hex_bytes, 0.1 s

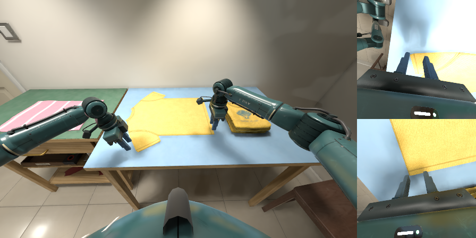R 178 445 462, 0 100 0, -1 0 100, 36. L -222 443 339, 26 96 3, -22 3 97, 36. Base. Head 0 41. Camera 624, 0 66 75, 100 0 0

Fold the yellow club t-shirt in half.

800800800800800800AC879F81D7DF81486A86BAD0800800800800800
